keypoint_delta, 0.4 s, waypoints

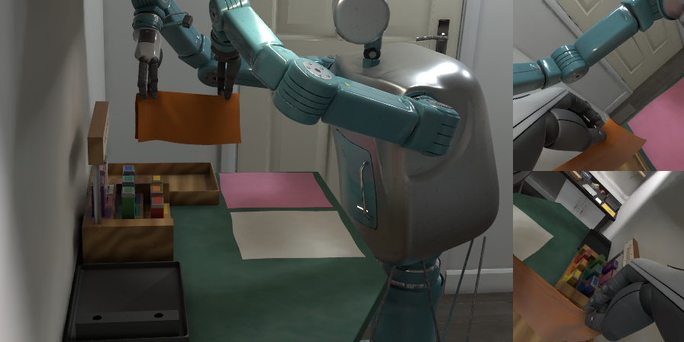R -216 382 1619, -1 100 -1, -1 -2 -100, 0, tips 14 38 123, 23 47 125, 4 57 123. L -48 385 1630, 0 100 0, 17 0 -99, 0, tips 17 -58 120, 21 -70 125, 4 -63 125. Base. Camera 1416, 1 32 95, 100 -4 0

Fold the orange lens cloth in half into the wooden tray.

R477519496500500481498497482t503516494i496487494m500499500 L476518490502498492501500492t500493497i499508498m500504498 B500500500
